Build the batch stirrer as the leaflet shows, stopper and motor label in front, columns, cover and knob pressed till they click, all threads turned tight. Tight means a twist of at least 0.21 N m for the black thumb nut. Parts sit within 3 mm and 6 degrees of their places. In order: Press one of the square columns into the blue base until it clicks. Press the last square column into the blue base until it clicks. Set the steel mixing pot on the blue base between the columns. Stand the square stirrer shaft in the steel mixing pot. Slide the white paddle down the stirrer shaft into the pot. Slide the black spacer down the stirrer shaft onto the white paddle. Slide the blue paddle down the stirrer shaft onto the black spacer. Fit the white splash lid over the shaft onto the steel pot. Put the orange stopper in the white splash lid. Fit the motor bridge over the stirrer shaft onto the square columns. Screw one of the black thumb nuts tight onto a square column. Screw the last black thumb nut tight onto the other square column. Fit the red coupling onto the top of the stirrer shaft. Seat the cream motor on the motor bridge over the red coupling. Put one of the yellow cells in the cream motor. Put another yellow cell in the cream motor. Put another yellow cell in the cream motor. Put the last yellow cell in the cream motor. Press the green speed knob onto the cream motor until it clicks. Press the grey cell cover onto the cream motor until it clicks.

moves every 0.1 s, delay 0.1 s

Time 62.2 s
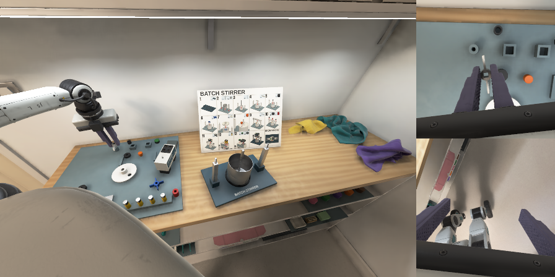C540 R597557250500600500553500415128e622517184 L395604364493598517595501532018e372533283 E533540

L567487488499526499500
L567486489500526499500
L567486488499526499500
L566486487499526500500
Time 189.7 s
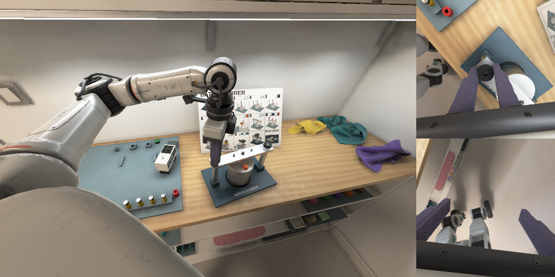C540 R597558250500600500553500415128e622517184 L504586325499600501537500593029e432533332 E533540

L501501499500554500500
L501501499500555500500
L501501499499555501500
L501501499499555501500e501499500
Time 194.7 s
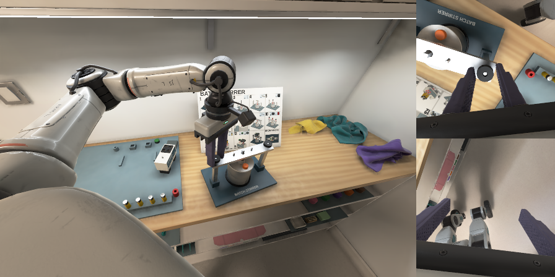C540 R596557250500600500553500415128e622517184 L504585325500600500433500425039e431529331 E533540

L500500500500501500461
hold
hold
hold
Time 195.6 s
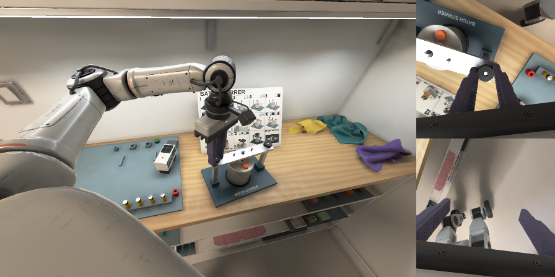C540 R597557250500600500553500415128e622517184 L504585325500600500431500427028e431529331 E533540

L500500500500549500500
L500500500500551500500
L500500500500551500500
L500500500499551500500
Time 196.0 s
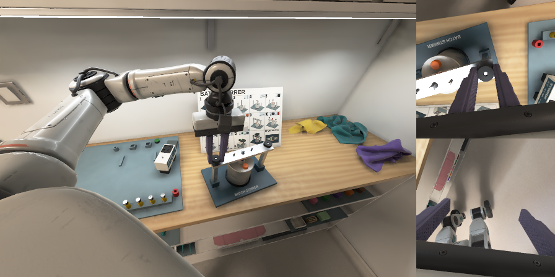C540 R597557250500600500553500415128e622517184 L504585325500600500401500488028e431530331 E533540

L500500500499551500500e500499500
L500500500500551500500
L500500500500551500500
L500500500500551500500
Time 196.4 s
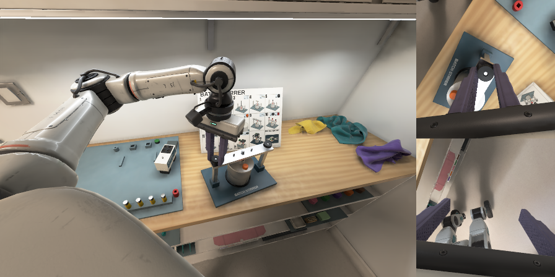C540 R597557250500600500553500415128e622517184 L504586325499600500421500562028e431531331 E533540

L500501500500551500500
L501501500500551500500
L501501500500551501500
L501501500500551501500
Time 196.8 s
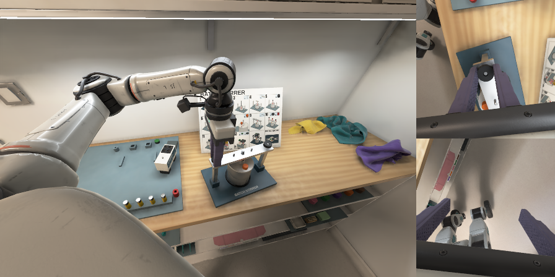C540 R597557250500600500553500415128e622517184 L504586325499600500488499599028e431533332 E533540

L501501500499551500500e500500500
L501501500499551500500
L501501499499551500500
L501501499499551500500
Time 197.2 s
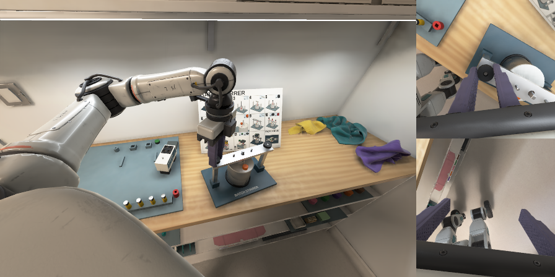C540 R597558250500600500553500415128e622517184 L504586325499600501562500579028e432534332 E533540

L501501499499552501500
L501501499499552501500
L501501499499551501500
L501501499500551501500e500500501
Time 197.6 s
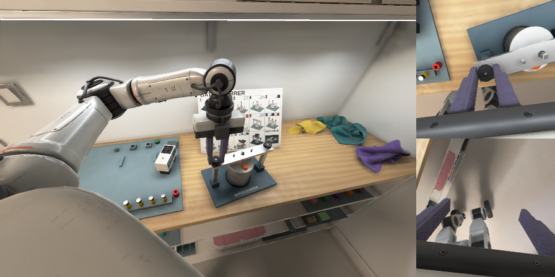C540 R597558250500600500553500415128e622517184 L505586325500600501599500511028e432535332 E533540

L501501499500551501500
L501501499499551501500
L500501499500551501500
L500501499500551500500
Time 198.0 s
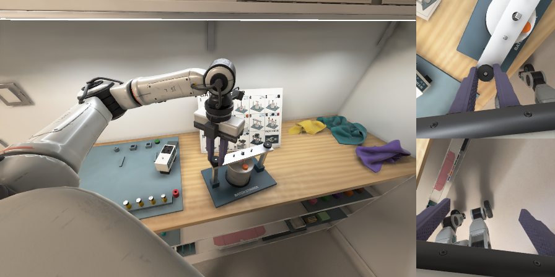C540 R597558250500600500553500415128e622517184 L505586325500600501578501438028e432536332 E533540

L500501499500551500500
L500501499500547501500
L500501499500529501500
L500501499500510500500
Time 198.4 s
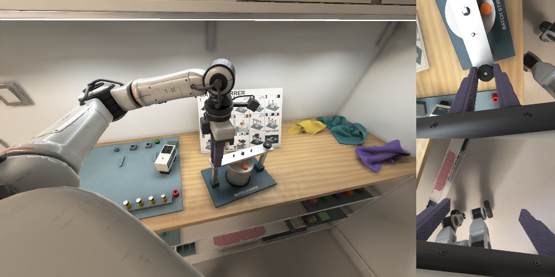C540 R597558250500600500553500415128e622517184 L505586325500600501514501401028e432537332 E533540

hold
hold
L500501499500500500510
hold
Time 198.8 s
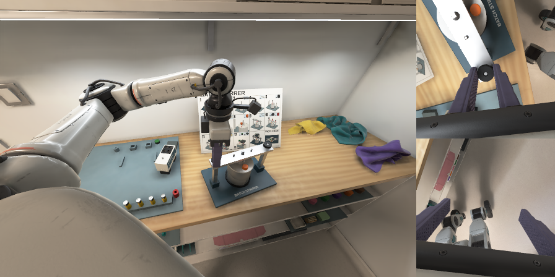C540 R597558250500600500553500415128e622517184 L505586325500600501504501400028e432537332 E533540

hold
L500500500500499500500
L500500500500495500500e499496500
L500500500500476500500
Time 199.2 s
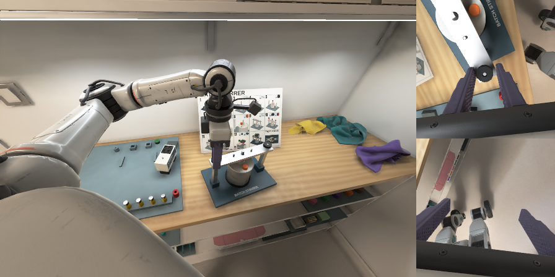C540 R597558250500600500553500415128e622517184 L505587324500600501505501400038e432537332 E533540

L500500500500455500500
L500499501500446500500
L500499501500444500500
L500500500501444499500
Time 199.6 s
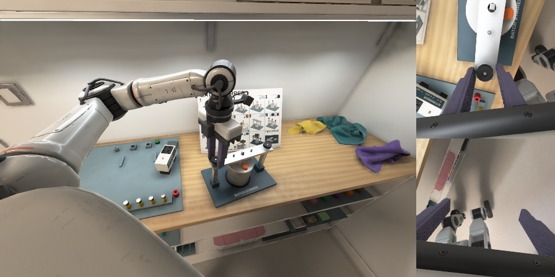C540 R597558250500600500553500415128e622518184 L504587325499600500566501425038e432536332 E533540

L500500500501445499500e499496500
L499500500500445500500
L499500500500444500500
L500501500500444500500
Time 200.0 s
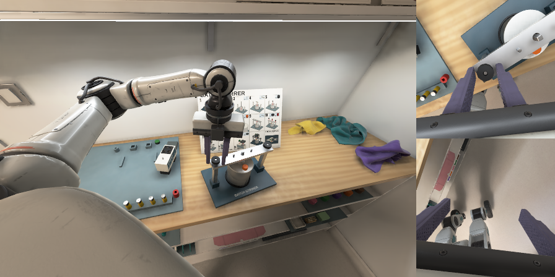C540 R597558250500600500553500415128e622518184 L504587325499600501600501501038e432535332 E533540

L500500500500444499500
Re499500500 L500500499500445499500e498496500
L500500499500445500500
L500499500500444500500
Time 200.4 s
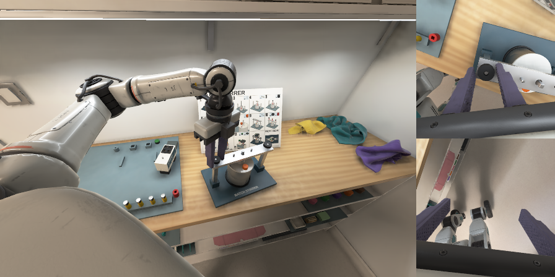C540 R596558250500600500553500415128e622517184 L504586324499600501565500576038e432534332 E533540

L500500500500444499500
L500500500500444499500
L500500500500445500500
L500500500501445500500e499496500
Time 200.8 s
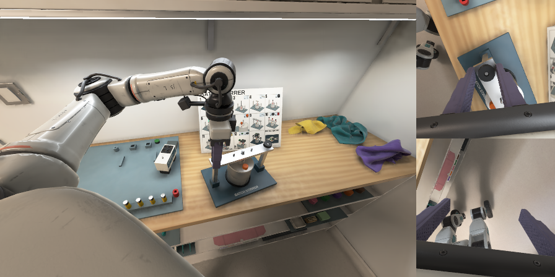C540 R597557250500600500553500415128e622517184 L504586324499600500484500599038e431533331 E533540

Re501502501 L500500500501444500500
L500500500500444500500
L500500500500445500500e498497500
L500500500500445500500
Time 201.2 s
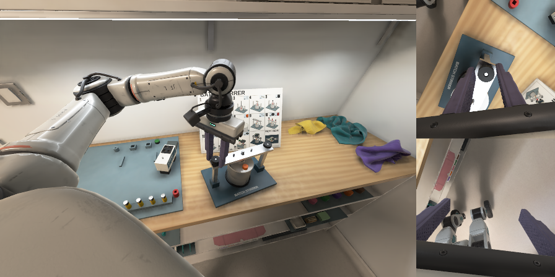C540 R597558250500600500553500415128e622518184 L504587324499600500415500553038e431533331 E533540

L500501500500448500500
L501500500500468500500
L501499500500489500500
hold
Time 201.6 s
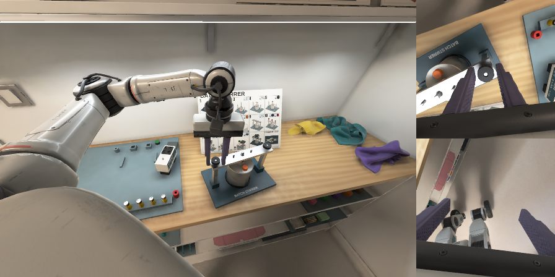C540 R597559250500600500553500415128e622518184 L504588324500600500400499495038e431533331 E533540

hold
L500500500500501500462
hold
hold
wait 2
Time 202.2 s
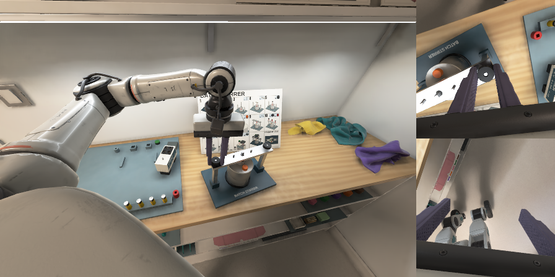C540 R597559250500600500553500415128e622518184 L504588324499600500400499495029e431533331 E533540

hold
L500500500500503500500
L500500500500521500500
L500500500500539500500
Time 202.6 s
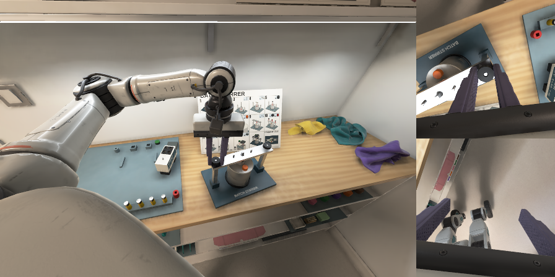C540 R597559250500600500553500415128e622518184 L504588324499600500400499502028e431533331 E533540

L500500500500547500500
L500500500500549500500
L500500500500549500500
L500500500500548500500
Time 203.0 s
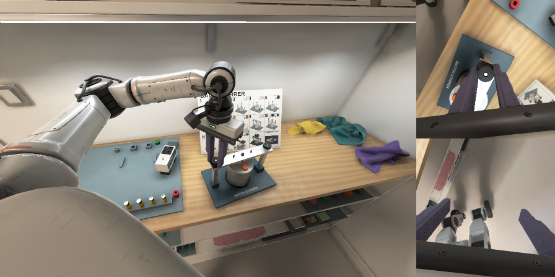C540 R597559250500600500553500415128e622518184 L504588324499600500426499567028e431534331 E533540

L500500500500548500500
L500500500500549500500e500500500
L500500500500549500500
L500500500499549501500
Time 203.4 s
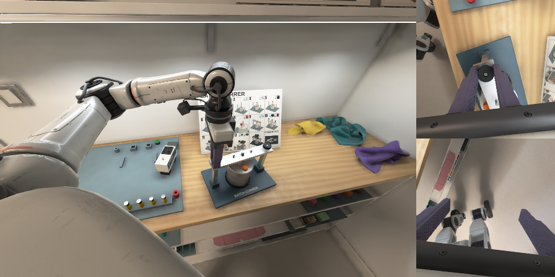C540 R597559250500600500553500415128e622518184 L504588325499600500491499600028e431535331 E533540

L500500500500549501500
L500500500500548500500
L500501500499548500500e499499500
L500501499499549501500
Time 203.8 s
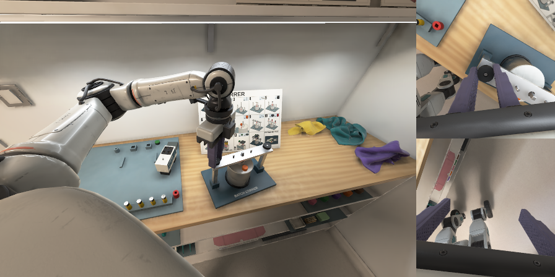C540 R597559250500600500553500415128e622518184 L504588325499600501561500579028e431536331 E533540

L500501499499549501500
L500501499499549501500
L500501499499549501500
L500501499500548501500
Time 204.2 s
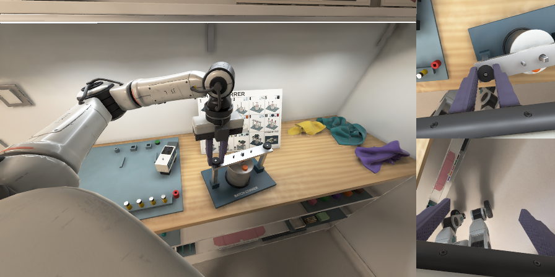C540 R597559250500600500553500415128e622518184 L504588325500600501599500516028e431536331 E533540

L499501499500545501500
L499501499500540501500
L500501500500527501500
L500500501500514501500
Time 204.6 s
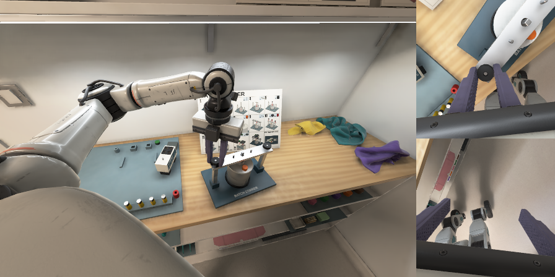C540 R597559250500600500553500415128e622518184 L504588325500600501590500456029e431537332 E533540

L500500501500509500500
L500500500500508500500
L500500500500508500500
L500500500500507500500
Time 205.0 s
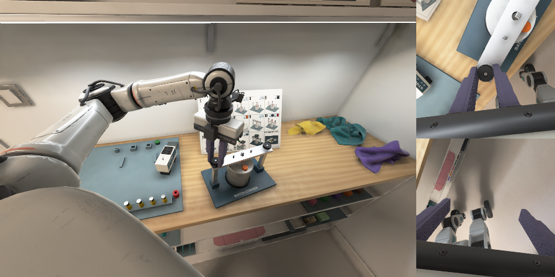C540 R597559250500600500553500415128e622518184 L504588325500600501583501444028e432537332 E533540

L500500500500504500500
hold
hold
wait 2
L500500500500517501500
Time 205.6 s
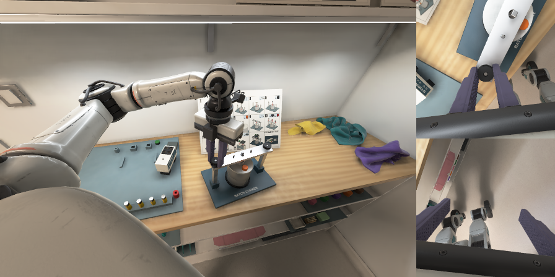C540 R597559250500600500553500415128e622518184 L504588325500600501580501440027e432538332 E533540

L500500500500530501500e500496501
L500500500500523500500
hold
hold
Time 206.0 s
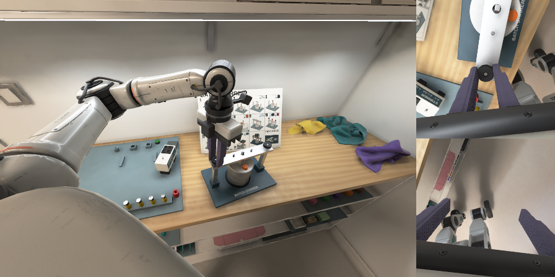C540 R596558250500600500553500415128e622518184 L504587325500600501561501421027e431535332 E533540

hold
hold
L500500500500502500518
hold
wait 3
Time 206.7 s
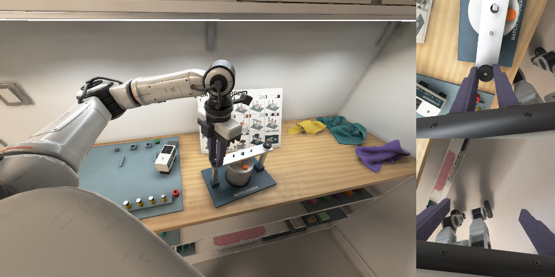C540 R597558250500600500553500415128e622518184 L504587325500600501560501420030e431536332 E533540

hold
L495500497
L487499491
L480497486
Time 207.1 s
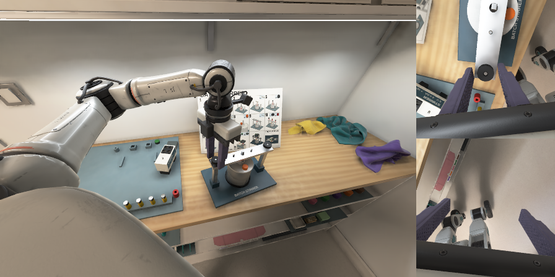C540 R596558250500600500553500415128e622518184 L504587324500600501559501419045e431536331 E533540

L476497483
L471505483
L466517485499498501500
L462529490499494501500
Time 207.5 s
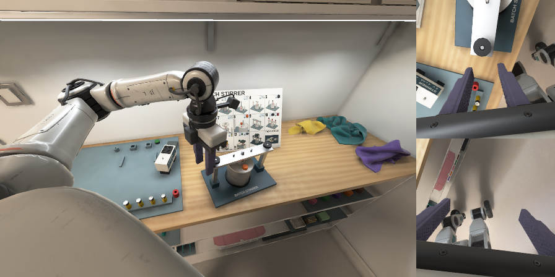C540 R596558250500600500553500415128e622518184 L493587317500600501559501419045e420536329 E533540

L461540495499489500500
L463542498499489500500
L466538498500492501500
L474531499
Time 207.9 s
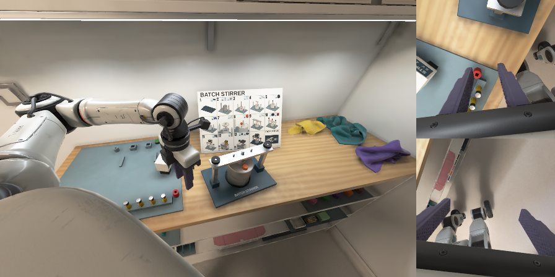C540 R597558250500600500553500415128e622518184 L476603314500600500569500428045e402541319 E533540

L484523500500499500500
L491514500
hold
hold
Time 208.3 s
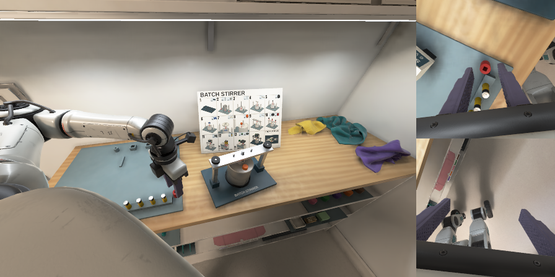C540 R597558250500600500553500415128e622518184 L468614314499600500572501430045e393541313 E533540

hold
hold
L500507501500503500491
L501514501500505499500
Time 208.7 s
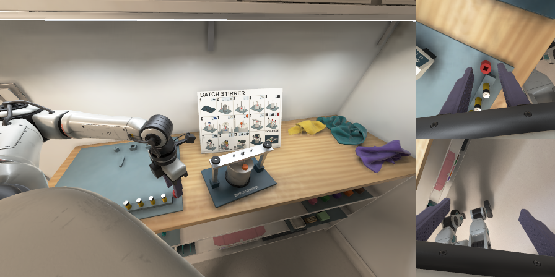C540 R597558250500600500553500415128e622518184 L468614314500600500571501430045e393541313 E533540

L500516500
L500514500500501500500
L500508500e501500501
Le502497501
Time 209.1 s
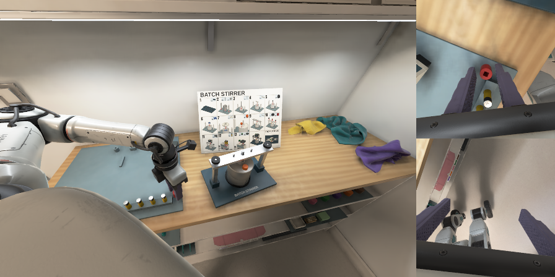C540 R597558250500600500553500415128e622518184 L468621314500600500568500427036e394543313 E533540

L500500500
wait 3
L500500500500500500464
hold
hold
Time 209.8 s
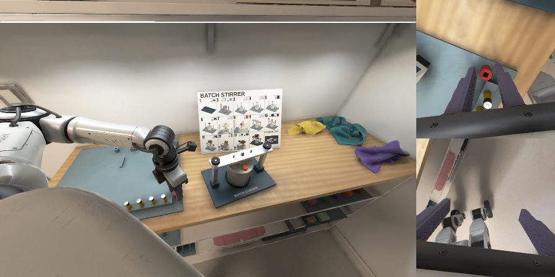C540 R597559250500600500553500415128e622518184 L468622314500600500568500427036e394543313 E533540

hold
hold
hold
L500495500
L500485500
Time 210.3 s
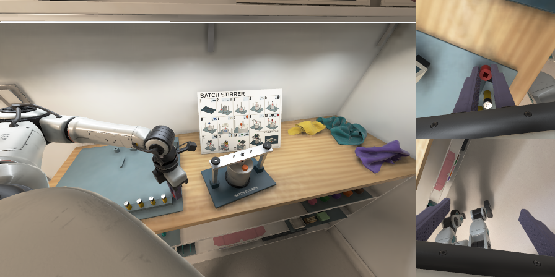C540 R597559250500600500553500415128e622518184 L468622314500600500568500427020e394543313 E533540

L504474505
L512465513
L522462523500499500500
L530462532500497500500
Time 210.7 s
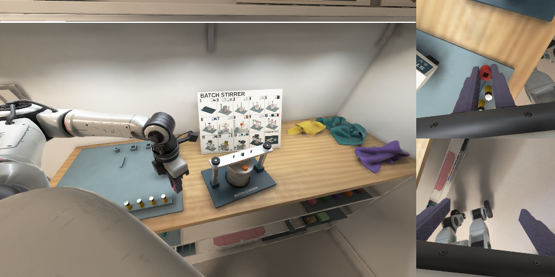C540 R597559250500600500553500415128e622518184 L471611317500600500568500427020e395541315 E533540

L537464537500496500500
L541467539500496501500e546494526
L546470535501496501500e552490524
L551472527501496500500
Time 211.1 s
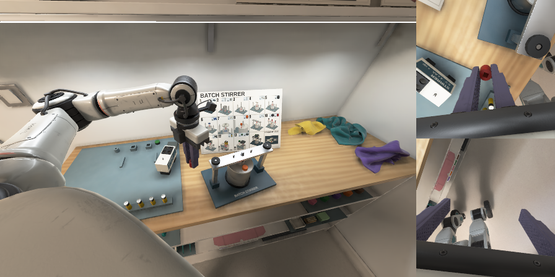C540 R597559250500600500553500415128e622518184 L486595333500600499572500430020e413540325 E533540

L555474517501495499500
L559476508502495499500e557478509
L558481500502497500500e557478504
L555488494501498500500e551485499
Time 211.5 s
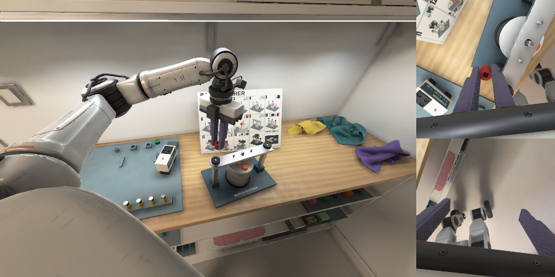C540 R597559250500600500553500415128e622518184 L510583341499600499576500436020e438533332 E533540

L545497492e542494497
L530503493
L517506495
hold
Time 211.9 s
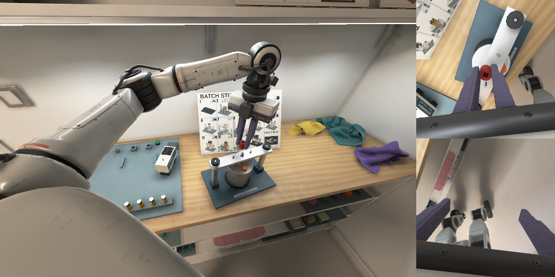C540 R596560250500600500553500415128e622518184 L529581338498600500578501437020e457530332 E533540

hold
hold
hold
L499500499
